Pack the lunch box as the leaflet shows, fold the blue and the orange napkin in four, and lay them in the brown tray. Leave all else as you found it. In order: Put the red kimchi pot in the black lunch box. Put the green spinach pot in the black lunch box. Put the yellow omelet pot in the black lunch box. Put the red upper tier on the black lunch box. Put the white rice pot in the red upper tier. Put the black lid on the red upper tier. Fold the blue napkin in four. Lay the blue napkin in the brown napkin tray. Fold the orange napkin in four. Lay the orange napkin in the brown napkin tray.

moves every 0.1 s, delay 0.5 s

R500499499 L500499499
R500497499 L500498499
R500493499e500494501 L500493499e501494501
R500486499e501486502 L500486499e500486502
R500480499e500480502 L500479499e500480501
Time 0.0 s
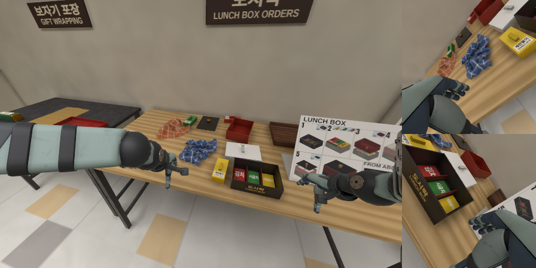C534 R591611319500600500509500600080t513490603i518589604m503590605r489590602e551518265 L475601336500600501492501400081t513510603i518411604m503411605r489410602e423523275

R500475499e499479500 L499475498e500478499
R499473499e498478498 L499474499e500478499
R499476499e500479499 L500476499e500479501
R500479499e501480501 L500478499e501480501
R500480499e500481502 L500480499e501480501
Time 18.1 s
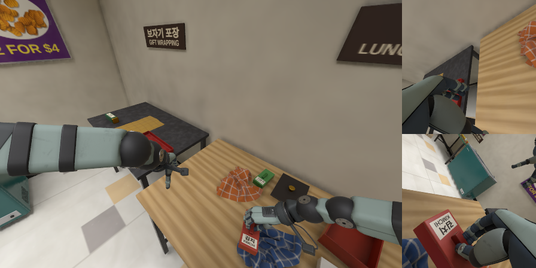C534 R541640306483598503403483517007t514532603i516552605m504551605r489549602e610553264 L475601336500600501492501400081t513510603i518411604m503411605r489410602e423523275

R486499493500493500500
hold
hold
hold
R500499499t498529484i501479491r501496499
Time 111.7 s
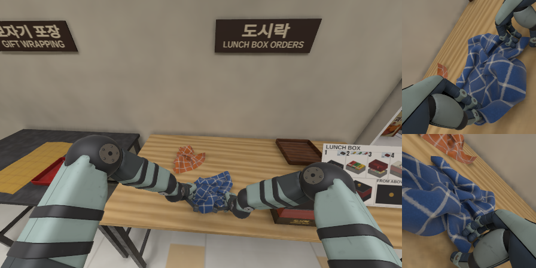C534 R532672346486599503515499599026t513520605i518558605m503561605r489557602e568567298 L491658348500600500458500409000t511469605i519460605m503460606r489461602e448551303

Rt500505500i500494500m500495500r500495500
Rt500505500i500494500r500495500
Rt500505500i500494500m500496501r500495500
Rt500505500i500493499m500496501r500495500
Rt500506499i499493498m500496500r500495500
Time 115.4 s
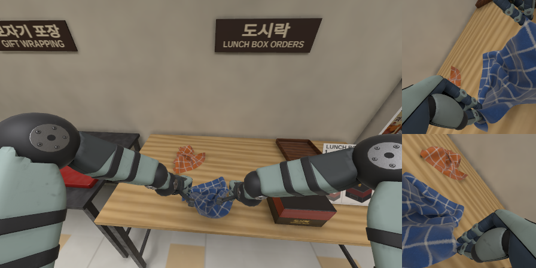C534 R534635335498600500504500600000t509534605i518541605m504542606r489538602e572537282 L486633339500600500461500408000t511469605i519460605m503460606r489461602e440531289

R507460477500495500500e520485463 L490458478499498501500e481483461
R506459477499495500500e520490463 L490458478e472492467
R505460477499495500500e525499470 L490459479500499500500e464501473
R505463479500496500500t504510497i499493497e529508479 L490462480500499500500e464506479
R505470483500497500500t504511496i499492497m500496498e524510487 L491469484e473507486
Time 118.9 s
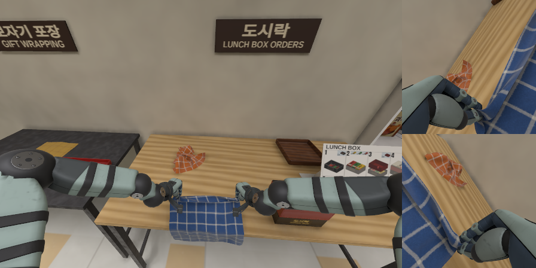C534 R543648345498598518487482598000t509535604i518541605m503543606r489538602e595561284 L477646351506598518467519407000t511469605i519460605m503460606r489461602e416557298

R502506545512499502500 L503507546512500496500
R502506545512499502500 L503507545512500496500e517534509
R502505545512500502500 L503506544511500496500
R502505542511500502500 L503505542510500496500
R501504534509500502500 L503503534509501497500
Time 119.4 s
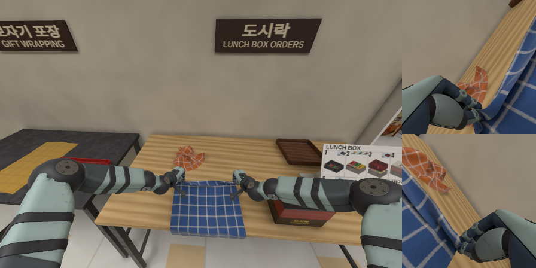C534 R545653371495593537489463592000t509535604i518541605m503543606r489538602e590572290 L479651377512593536469538413000t511469605i519460605m503460606r489461602e422569304

R501502524507500502500 L502502523507501498500
R500499512t504513495i499490496 L502499511504500498500
Rt504512496i499491497m500495498 L501498502
R499497498501500500500t504508498i498494498m500496499
Rm500496498
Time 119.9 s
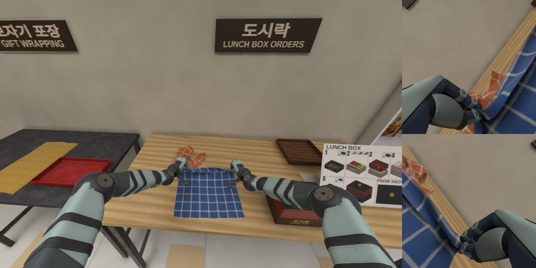C534 R548657394493584554490446584000t509535604i518541605m503543606r489538602e578588295 L481655400518584552472555421000t511469605i519460605m503460606r489461602e433587307

R500499499
Ri499494498
hold
hold
L501498498
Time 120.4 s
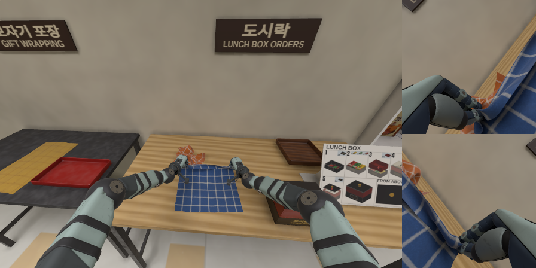C534 R547657398492582557490443581000t509535604i518541605m503542606r489538602e575591296 L481655403519582555473558423000t511469605i519460605m503460606r489461602e436591307

hold
hold
hold
R500497494497500499500 L500496492497499501500
R500494488493499499500 L500494485493498502500
R500491481489499498500 L499491478489497503500
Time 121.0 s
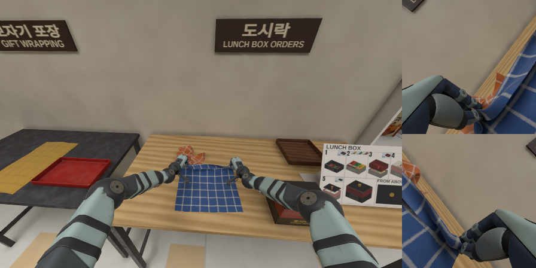C534 R547657398492582557490443581000t509535604i518541605m503543606r489538602e575591296 L481655403519582555473558423000t511469605i519460605m503460606r489461602e436591307

R499490476486499498500e513475497 L499490473486496504500
R499488473485500497500i499493497 L500489470485496504500
R500489473484500497500t504510497i498492497m501495498 L500489469484496504500
R499490474483499497500t504508497i498493497m501496498 L500491469484496504500
R499492474484499497500t504510497i498492497m501495498 L499492469484495504500e500482497
R499497472484500497500t505511496i499491496m501495497 L499498468484496504500e503488499
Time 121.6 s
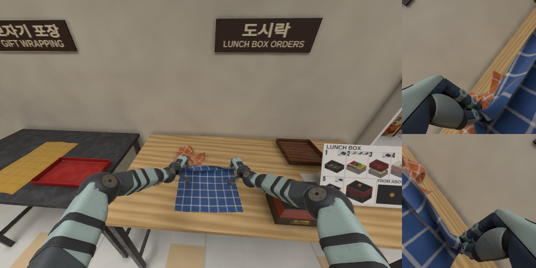C534 R547655392494588546488453588000t509535604i519541605m503543606r489538602e580581295 L481653396514588545474547416000t511469605i519460605m503460606r489461602e432579307

R499504469484500497500t505510497i499492497 L500504467484498504500e504491499
R499512468484500498500t504508498m500496498 L500512467484499504500e505496500
R499518467485500498500t504507498i498494497 L499518467485500504500e506502502
R499520468487500498500 L499520468486500503500e504505502
R499520471489500498500 L499520470489500502500
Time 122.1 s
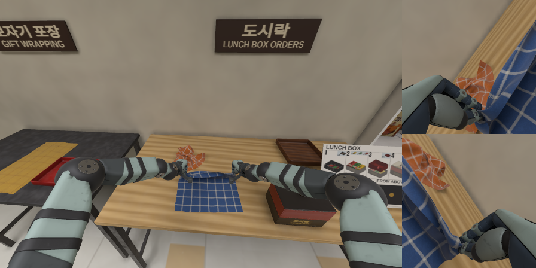C534 R547651377498598519486481597000t509535604i518541605m503543606r489538602e583569293 L480649379505598518479519404000t511469605i519460605m503460606r489461602e430567305

R499519475493500498500 L499518474493500501500
R499518478496499499500 L499518478
R500516484500500500500 L499517484
R500516489502500500500 L500516489502500500500
R500515493504500501500 L500514494504500499500
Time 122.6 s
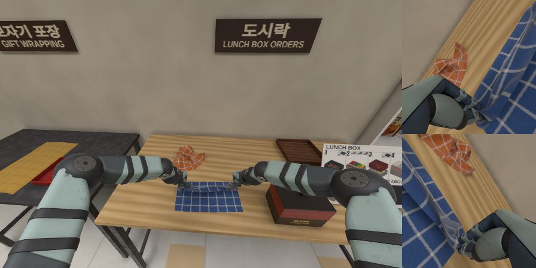C534 R546659359501600492486508599000t509534604i518540605m503543606r489538602e582567293 L480658361498600491479491403000t511469605i519460605m503460606r489461602e431567306

R500513497506500501500 L499513497506500499500
R500510499505500501500 L499510498505500499500
R500507499504500501500 L500507498504500499500
Rt505510497i499494498
R501504499t505511496i499494497m501496498 L499504499
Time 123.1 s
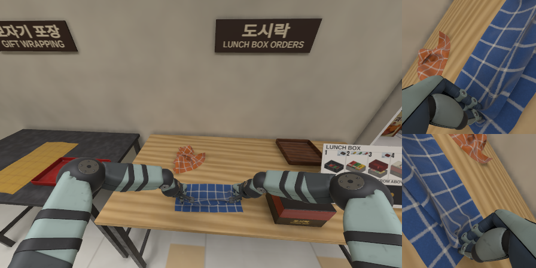C534 R546669351502599489485511598000t508534604i518540605m503543606r489538602e584572293 L479667353498599489479489403000t511469605i519460605m503460606r489461602e430571306

Rt505513496i499493497
Rt505514496i499492497
Rt506515495i499491496m500495498
Rt506516495
R500504498t505511496i499496498m500499499r500504501 Lt502487495i498504498m501501498r500496501
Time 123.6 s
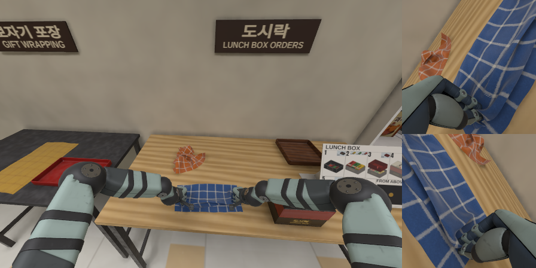C534 R546672351500600496486504599000t508534605i518540605m503542606r489538602e585574293 L479671353500600496480496402000t511469605i519460605m502460606r489461602e429574307

Rt504496499i500512502m500511500r499515501 L499504498t502501499i499492501m500489501r499485501
R501504497t504482500i501522501m500519501r499525501 L499504497t501515500i499479501m500480501r499479501
R501504496t504478500i500524500m501521500r499523500 L499504496t501519500i500478501m501479500r500479500
R501503495t503480500i499525500m501519500r501513499 L499503496t501521500i498479500m501480500r501489499
R500504496t501491500i499522500m501516500r501506499 L499503496i498480498m501480499r501492499
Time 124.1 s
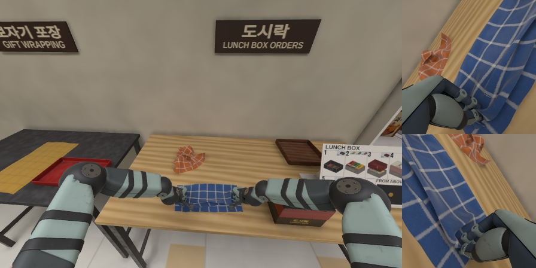C534 R546672352500600496486504599000t508534605i518539605m503541605r489538602e585574293 L479671354500600496479496402000t511469605i519460605m503460606r489461602e429574307

R500504496t500498500i499517499m501512499 L499503497t500504499i498483498m501484499
R500504496i499513500m501508500 L499503497t500499500i499487499m501487500
R500503496 L499502496
R500503495i500505501m500502501 L499502496i500497500m500496501
R500503495i500501501m500499501 L499502496t500499500i500500501m500498502
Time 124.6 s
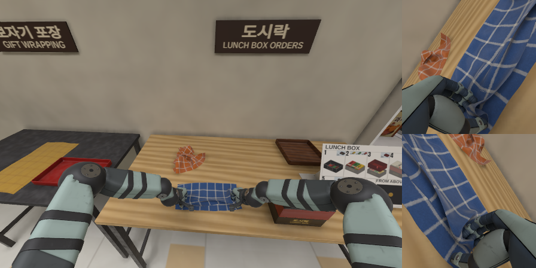C534 R546672350500600496485504599036t513513604i518561604m503563605r489564603e586574293 L479671352500600496479496402034t513487605i518440605m504440604r489438603e429574307

R500504495i500499501m500497501 L499502496i500503501m500500502
R500504494i501497501m500495501 L499502495i501505502m500502503
R500503493i501495501m500494501 L499502495i501506501m500504502
R500499494i501493501m500493501e502501499 L499498495i501506501m500506502
R500493495i501493501m500494500 L499493495m500508501
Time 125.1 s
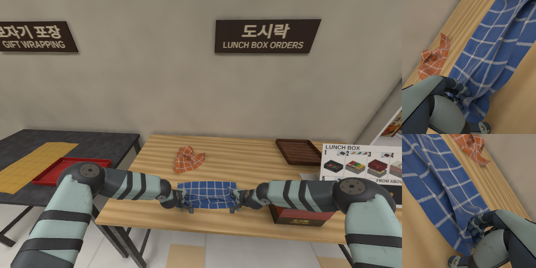C534 R545672349500600497486503599048t512513604i517574604m504573604r489566603e587574292 L479671350499600497479497402049t513488605i517426603m504427603r489434603e429573307

R500483497i500493500 L500483496i500503500m500507500
R499473498i500496500m499499500 L500473498
R493472498500496500500i500499500 L500472496500497500500m500501499e496485496
R485476499500491500500m500501500 L499476494501493500500
R474483500499484501500 L499483491501488499500
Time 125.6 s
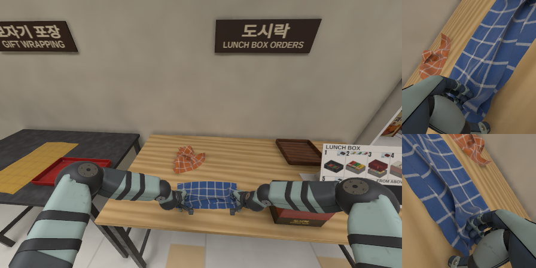C534 R545671346500600496486504599043t512513604i518570606m504567606r489566603e588573291 L479670348499600496479496402044t513487604i518432605m504430606r489434603e428572306

R465489501499478502500 L500489488501484498500
R460492501499475503500 L499493486501481498500
R458493501499474503500e483505509 L499493484502480498500
R457493501499473503500e480507510 L499492484502479499500
R457493501500473503500 L500493484502479499500
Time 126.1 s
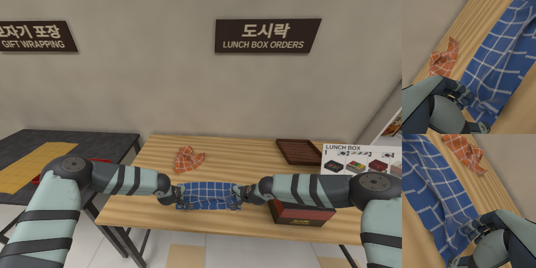C534 R541659346500600496476504597039t512513604i518565606m503565606r489566603e587564290 L479658346500600497487497401040t513487604i518434605m504435605r489434603e427564304

R457493501500474502500 L500493484501479498500e528493502
R457493501499474502500 L500493484501479498500e532486499
R458493500499474503500 L499494484502480498500e535483496
R459494500499474503500 L499494485502480498500e533483494
R465495500499478502500 L500494487501483498500e529483492
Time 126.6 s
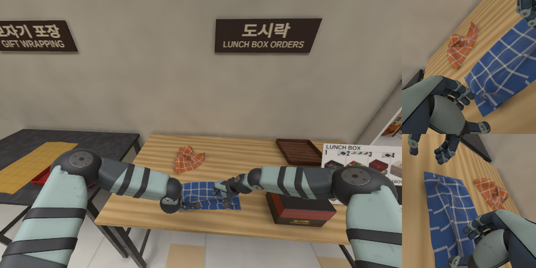C534 R519655347498600493434504575040t512513604i518565606m504566605r489566603e577565294 L478654339504600500523499403040t513487604i518434605m504435605r489434603e437561305

R474495500500484502500 L500495490501487499500e523487493
R485497499500491501500 L500497493501492500500e514494496
L500499497500497500500e506498498
hold
R500499499 L501499499
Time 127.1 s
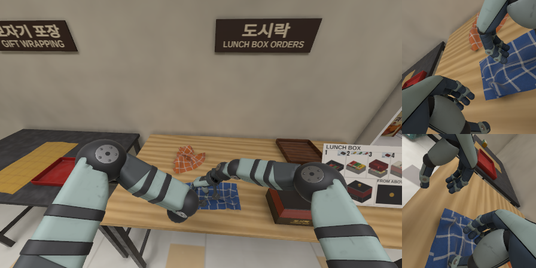C534 R496652349498599490406501535040t512513604i518565606m504566605r489566603e559570299 L478651331508600505557500418040t513487604i518434605m504435605r489434603e453552303

hold
B501497502
B503490508
B507480516
B511471524
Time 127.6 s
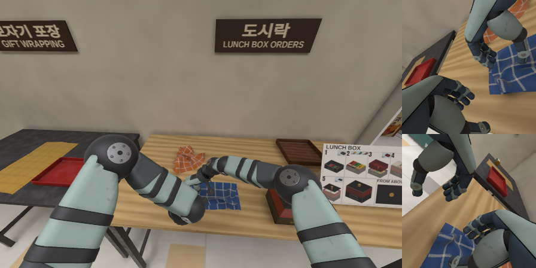C534 R491651349498599490403500524040t512513604i518565606m504566605r489566603e555571300 L478650329508599507564500423040t513487604i518434605m504435605r489434603e457550301

R505500500500500501500 B514463530
B516455536
B519449542
B521445547
B523441549
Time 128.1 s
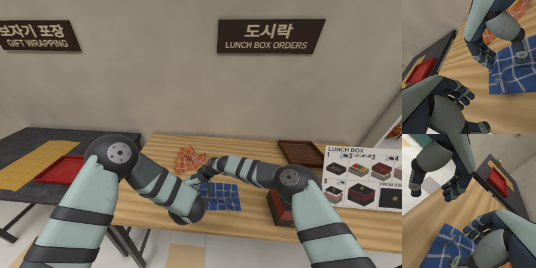C534 R491651349498599490403501524040t512513604i518565606m504566605r489566603e558571301 L479650329508599507564500423040t513487604i518434605m504435605r489434603e460550302

B524438551
B525436553
B525436553
B524437552
B523440549
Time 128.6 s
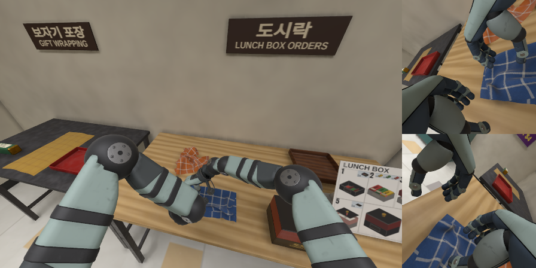C534 R491651349497599490403500524040t512513604i518565606m504566605r489566603e557571302 L478650329508599507564500423040t513487604i518434605m504435605r489434603e459550302

B522445546
B519450542
B516456536
B514463530
L498499498 B511472524
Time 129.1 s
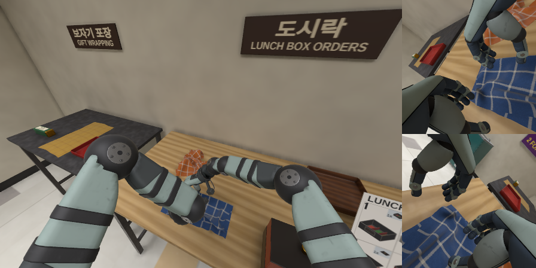C534 R490651349497599490403500524040t512513604i518565606m504566605r489566603e556571302 L478650329508599507564500423040t513487604i518434605m504435605r489434603e459550301

B507480517
B503489509
hold
hold
hold
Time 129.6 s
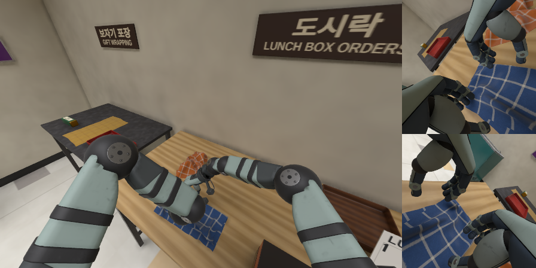C534 R490651349497599490403500524040t512513604i518565606m504566605r489566603e555571300 L477650329508599507564500423040t513487604i518434605m504435605r489434603e457550301

hold
hold
hold
hold
hold
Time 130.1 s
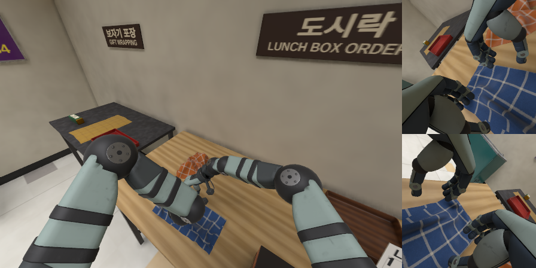C534 R491651349498599490403500524040t512513604i518565606m504566605r489566603e556571300 L478650329508599507564500423040t513487604i518434605m504435605r489434603e458550301

hold
hold
R503507501t500497500i500503500m500502500r500503500 L503507503t500502500i500498500m500497500r500497500
R505516502500501500500 L506516507500501500500
R507525504500502500500t500498500 L509525510500502500500i500498500
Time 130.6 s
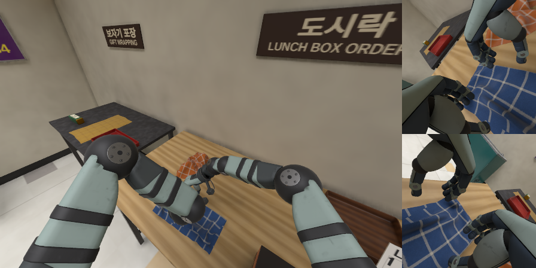C534 R491651349497599490403500524040t512513604i518565606m504566605r489566603e555571300 L478650329508599507564500423040t513487604i518434605m504435605r489434603e457550301

R509530506500502500500m500501500 L510531512500502500500
R508530504500502500500 L508531510
R505527502 L505527506501501500500
R502521500 L502521502
R500515498 L501516499
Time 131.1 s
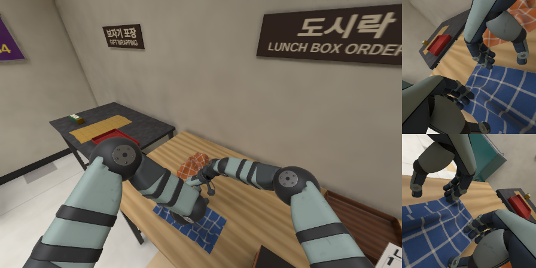C534 R492656350497599490403500525044t512511604i518568606m504567605r489568603e555576300 L480655331508599506563500423043t513488604i518433605m504432605r489432603e460556303

R500510498 L500511498
R500507499 L500507499
R501505499
hold
hold
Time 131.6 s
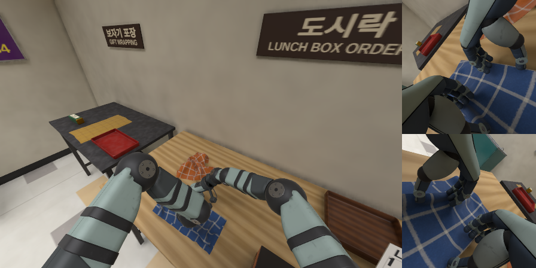C534 R495671352497599490404500527044t513511604i518568606m504568605r489569603e552586300 L483669335508599507562500421044t513489604i518432605m504432605r489431603e465567305

Rt500504500i500497499m499497500r500496500 Lt500496500i500504500m500502501r500504500
Rt500505500i500495499m499496500r500495500 Lt500495500i500505500m500504501r500505500
Ri500495500r500494500 Li500505500r500505500
Rt500505500i500495500m500496501r500494499 Lt500495500i500505500m500504501r500506500
Ri500496500m500496501r500494499 Lt500496500i500505500m500504501r500506500
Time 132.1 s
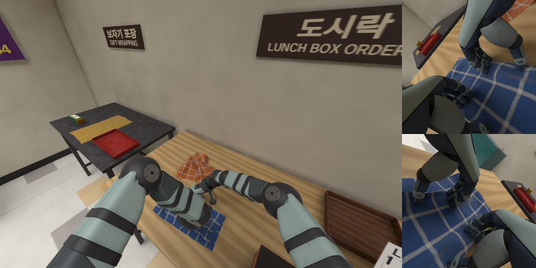C534 R495672353497599490404499527045t513511604i518568606m504568605r489569603e552588301 L483671336508599508562501421044t513489604i518432605m504432604r489432603e466569306

Rt500505500i500495500m500496501r500494500 Lt500496500i500505500m500504501r500506500
Rt500504500i500496500m500496500r500495500 Lt500496500i500505500m499504500r500506500
Rt500505500i500496500m500495500r500495500 Lt500496500i500505500m499505500r500506500
Rt500505500i500495500r500495500 Lt500496500i500505500r500506500
Rt500505500m500496500r500495500 Lt500495500i500506500m500504501r500506499
Rt500506500i500495500m500496501r500495500 Lt500495500i500506500m500504501r500506499
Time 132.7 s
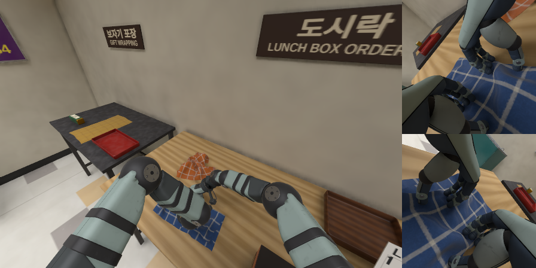C534 R495672353497599490404499527035t513515605i518561605m504564605r489560602e552588301 L483671337508599508562501421033t513484604i518440605m504436605r489440603e466569306

Rt500506500i500495500r500495500 Lt500494500i500507500m500504501r500506500
Rt500506499i500495500m499496500r500495500 L500504497t500494500i500507499m500505500r500505500
R502505499t500506500i500495500m499495500r500495500 Lt500495500i500508499m500505500r500505500
Rt500506500i500495500r500495500 Lt500494499i500508499m500505500r500506500
Ri500494500m500496501r500495500 Lt499494499m500504500r500506500
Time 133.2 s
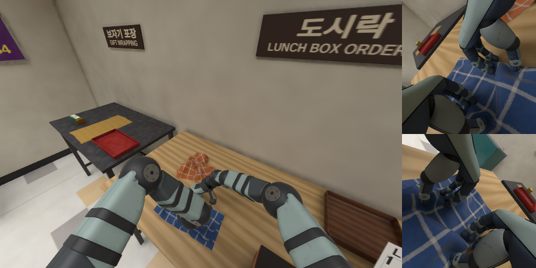C534 R495672353497599490404500527026t513518605i518554605m504559605r489552602e552588301 L483671337508599508562501421024t513480605i518446606m503440605r489449602e465569306

Rt500507500i500494500m500496501r500494500 Lt499494500i499506499m500504501r500506500
Rt499507499i500493499m500495500r500494500 Li499506498m500504500
Rt499507499i500493498m500501500 Lt500494500m500504501
Ri500494498 Lt500492499i500503499m500499500
Rt500509497i499495498m500498499r501502500 Lt500494498i500501500m500501500r500498499
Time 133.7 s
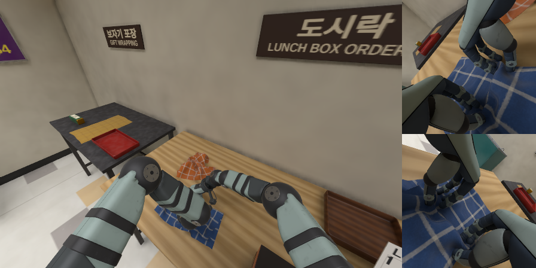C534 R495672353497599490404500527014t513524605i518548606m503555605r489545602e552588301 L483671337508599508562501421010t513473605i518455606m504446605r489457603e465569306

Rt501514496i498492497m500495499 Lt500488496i499505498m500503499
Rt501517494i498489496m500494499 Lt501484494i499508497m500506499r500499500
Lt501483493i499509496m500506498
R503502499 L500502497
R504498499t501515495m500496499 L500498497t501484494m500504499
